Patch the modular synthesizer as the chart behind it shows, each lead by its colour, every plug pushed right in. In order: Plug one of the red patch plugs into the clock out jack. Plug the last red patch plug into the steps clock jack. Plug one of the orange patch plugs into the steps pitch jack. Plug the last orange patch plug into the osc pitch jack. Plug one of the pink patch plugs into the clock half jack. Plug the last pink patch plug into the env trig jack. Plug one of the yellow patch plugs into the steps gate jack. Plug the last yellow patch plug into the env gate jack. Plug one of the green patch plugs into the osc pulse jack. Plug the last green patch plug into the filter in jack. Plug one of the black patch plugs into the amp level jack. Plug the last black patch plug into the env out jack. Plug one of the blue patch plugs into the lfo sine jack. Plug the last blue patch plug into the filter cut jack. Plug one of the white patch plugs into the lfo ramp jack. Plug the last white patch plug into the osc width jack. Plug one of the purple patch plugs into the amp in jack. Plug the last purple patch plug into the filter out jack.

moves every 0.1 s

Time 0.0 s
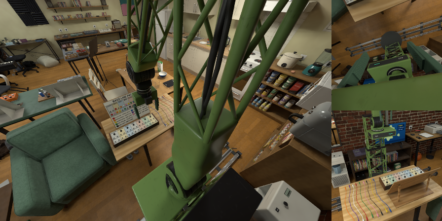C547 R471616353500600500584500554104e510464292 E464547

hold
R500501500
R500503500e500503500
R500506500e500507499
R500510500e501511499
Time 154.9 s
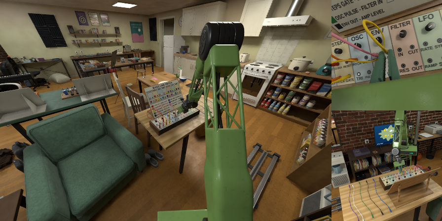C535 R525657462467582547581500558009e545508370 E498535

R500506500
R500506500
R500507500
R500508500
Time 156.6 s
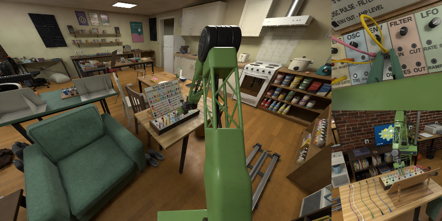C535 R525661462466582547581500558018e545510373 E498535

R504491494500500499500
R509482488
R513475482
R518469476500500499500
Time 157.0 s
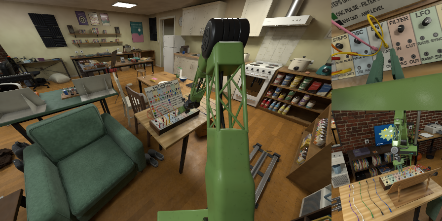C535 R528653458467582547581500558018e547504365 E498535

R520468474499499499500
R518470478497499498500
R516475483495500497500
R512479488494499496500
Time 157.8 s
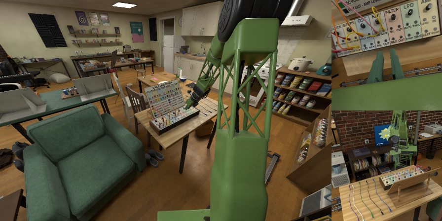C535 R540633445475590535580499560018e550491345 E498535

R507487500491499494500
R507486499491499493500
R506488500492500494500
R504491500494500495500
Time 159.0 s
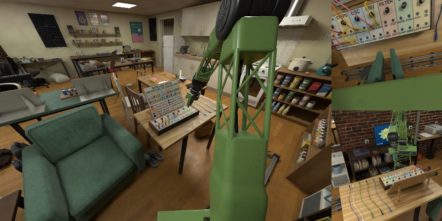C535 R544626445485597520579500561018e548490344 E498535

B527463502
B532456502
B535452502
B536450503
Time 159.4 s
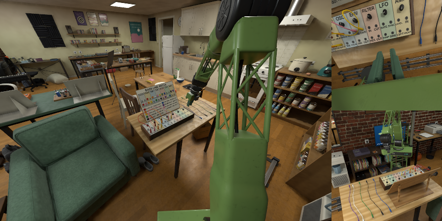C535 R544626445485597520579500561018e548490344 E498535

B536450503
B534453502
B529459502
B524467502
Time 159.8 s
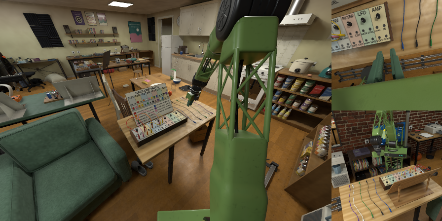C535 R544626445485597520579500561018e547490344 E498535

B517477501
B509487500
hold
hold
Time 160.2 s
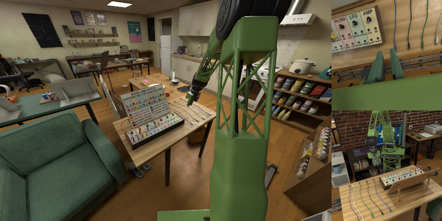C535 R544626445485597520579500561018e547490344 E498535

hold
hold
hold
hold
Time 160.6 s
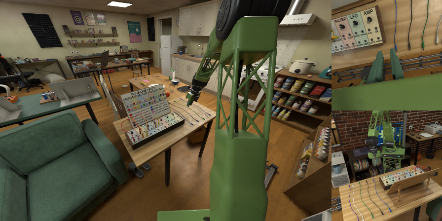C535 R544626445485597520579500561018e548490344 E498535

R503504502498500498504
R507509505494500496500
R514517510489500492500
R522523514485500488500
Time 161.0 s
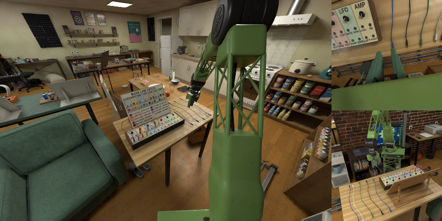C535 R547630447491599511579500561022e547494351 E498535

R527528517481500485500
R529530518479500483500
R529529519479500483500
R528527518479500483500
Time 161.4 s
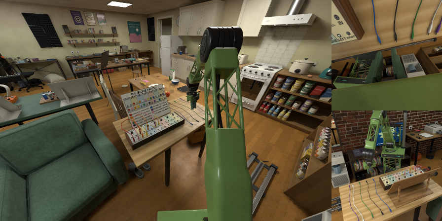C535 R561643455516596478579501561022e547511373 E498535

R527526518480500483500
R526526518481500484500
R525523517481500485500
R524522516481500485500
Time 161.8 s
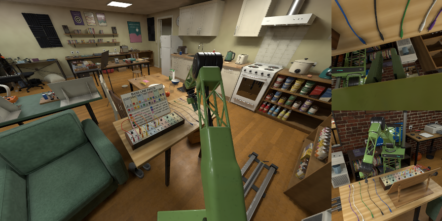C535 R572654463536580452580501561022e546534395 E498535

R519518514485499487500
R513512509490499491500
R507505504494500495500
R503503502
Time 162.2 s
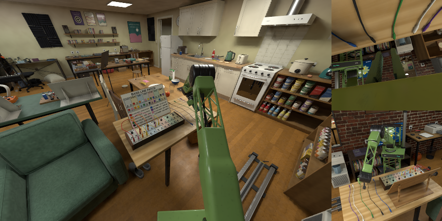C535 R577658466544569442579500561022e546550407 E498535

hold
hold
hold
hold
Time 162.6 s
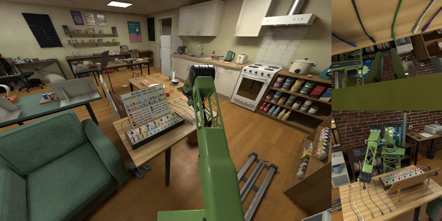C535 R577658466545568442579500561022e546551407 E498535

R507504496499500499500
R516509492497500498500
R528516487494500496500
R534522484493500495500
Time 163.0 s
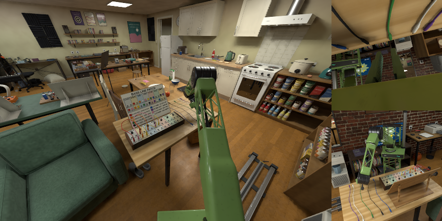C535 R586663462547562438579500561022e550553408 E498535

R528525486494500495500
R517523491496500497500
R507518496
R502511499
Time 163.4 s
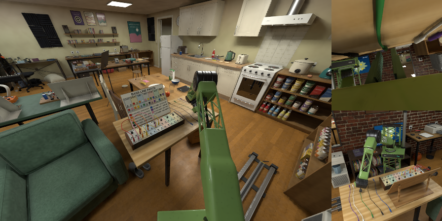C535 R592672458549558435580501561022e554560412 E498535

R500505500
hold
hold
hold
hold
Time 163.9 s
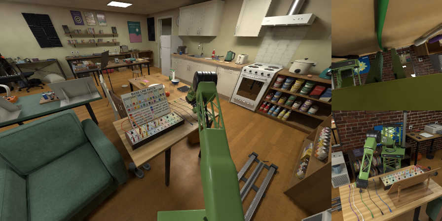C535 R592673458549558435579500561022e554561412 E498535

hold
hold
R499500500
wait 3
R500502500500500499496
R499503500500500499478
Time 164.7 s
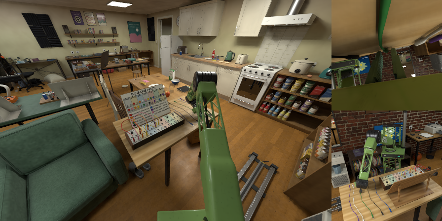C535 R592673458550558435579500561022e554561412 E498535

hold
hold
R500500500
hold
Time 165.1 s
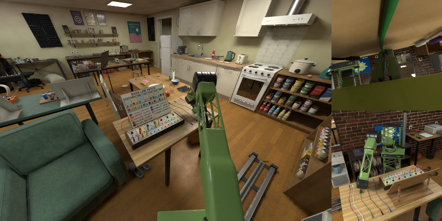C535 R592674458550557435579500561009e554562413 E498535

hold
R500496500
R500491501
R499483502
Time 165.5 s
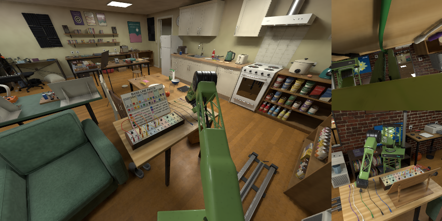C535 R592672459550557435579500561009e554560412 E498535

R496475506502499501500
R488467516506499503500
R481462527510499505500
R475461537513499507500
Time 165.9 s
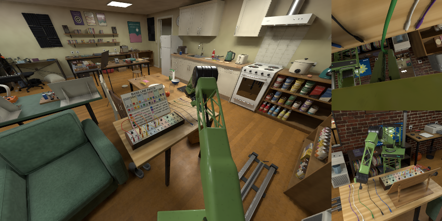C535 R586656468547567442579497562009e551552408 E498535

R472459542515499508500
R469458545516498509500
R467457547517497509500
R467456549518497508500
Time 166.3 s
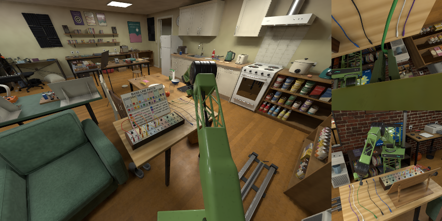C535 R574640485540582459578493563009e546545403 E498535

R468457549518497507500
R468457549519497507500
R468455550520496506500
R468454550520496505500
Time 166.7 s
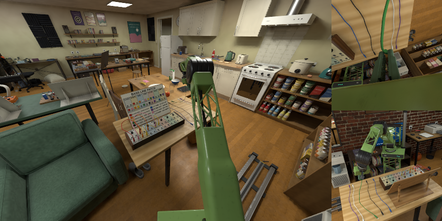C535 R558618509532594489575481563009e540543402 E498535

R468456549520496505500
R470457544519496504500
R474457537518496504500
R478458528516497503500
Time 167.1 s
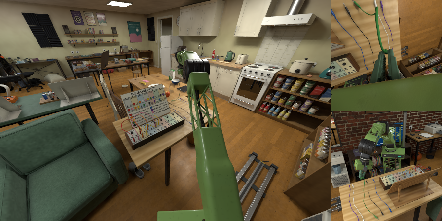C535 R546599527527595516573469561009e535543402 E498535

R481459518514497502500
R484462509511498502500
R488464500509498501500
R493467490507499501500
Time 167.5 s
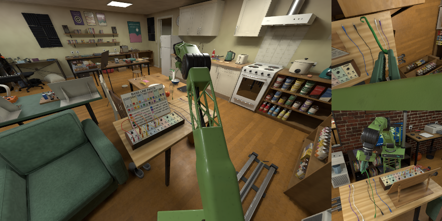C535 R540583529524592531572461557009e533535396 E498535

R495468480505500501500
R499470470
R502473462499501501500
R504476452497501501500
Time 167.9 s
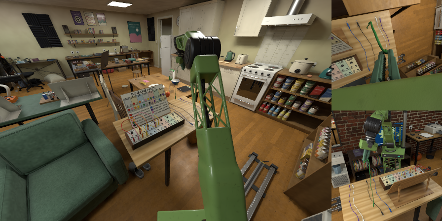C535 R539570515523591533573461556009e533518381 E498535

R505480444495502500500
R504482437493502500500
R503485434492502500500
R501487431492502500500
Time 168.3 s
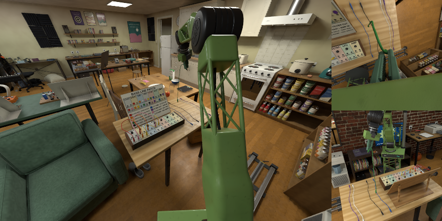C535 R541563488524594525575466557009e534500360 E498535

R498488431492503500500
R495490436492502500500
R494492441493502500500
R493493445494502500500
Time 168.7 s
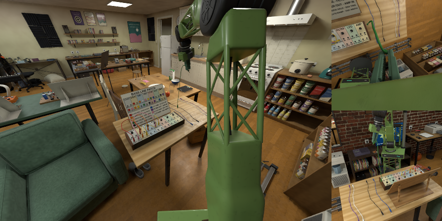C535 R539559460525596515576471558009e534487339 E498535

R492495450494502500500
R491497457495501500500
R490498462496501500500
R490499468497501500500
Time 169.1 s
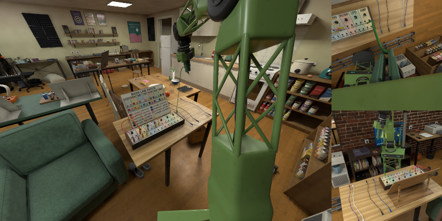C535 R535557443525596510577474558009e534480324 E498535

R491500473497501500500
R492500478
R493500483498500500500
R496500489
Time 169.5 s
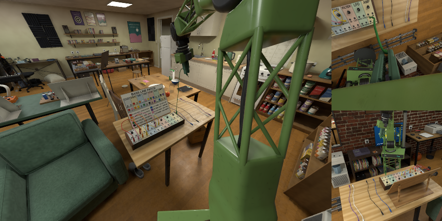C535 R531558433526596506577475558009e533478317 E498535

R498500494
R499500497
hold
R500500500
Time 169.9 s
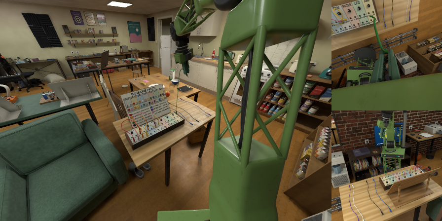C535 R531558432526596506577476558009e533477315 E498535

hold
hold
R501500501500501500500 B499501500
R502500502 B498502500
